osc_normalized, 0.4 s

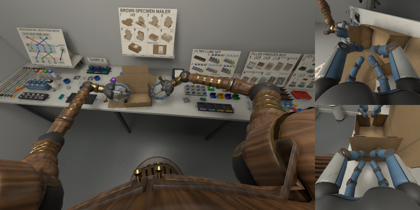R 666 -59 98, 6 79 -61, 68 -48 -56, 29, tips 0 -24 179, 24 0 178, 0 25 179, -24 0 179. L 694 154 104, -9 -94 -33, -73 29 -62, 35, tips 0 26 176, 29 0 177, 0 -29 178, -16 -1 172. Base. Head -8 56. Camera 106 -10 764, 56 -8 -83, -14 -99 0

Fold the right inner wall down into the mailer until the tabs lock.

[0.003, 0.000, -0.002, 0.000, 0.000, 0.000, 0.69, 0.000, 0.000, 0.000, 0.000, 0.000, 0.000, 0.000, 0.000, 0.000, 0.000, 0.000, 0.000, -0.004, 0.017, -0.045, 0.033, 0.107, 0.005, 0.89, 0.000, -0.069, -0.031, -0.087, 0.000, -0.037, 0.000, 0.086, -0.037, 0.082, -0.002, -0.032, 0.000, 0.000, 0.000, 0.000, 0.000]
